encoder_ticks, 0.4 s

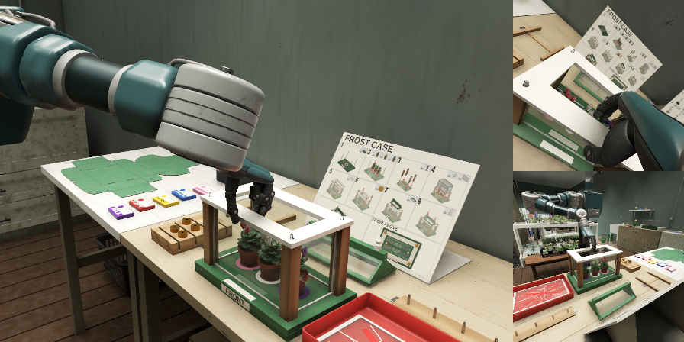R joints 69 71 -94 130 -149 63 -106, 456 -206 200, 2 -3 -100, 100 2 2, 48, tips 15 15 125, 24 78 126, 6 78 126, -10 42 58, -22 41 52. Torso joints 861. Base. Camera -78 -881 565, 60 74 -30, 78 -63 1
2834,2851,983,3526,352,2767,842,48,15,15,125,24,78,126,6,78,126,-10,42,58,-22,41,52,861,0,0,2048

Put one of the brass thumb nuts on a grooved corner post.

2844,2854,990,3535,369,2779,837,54,15,12,125,24,81,126,6,81,126,-10,42,63,-21,40,56,861,0,0,2048
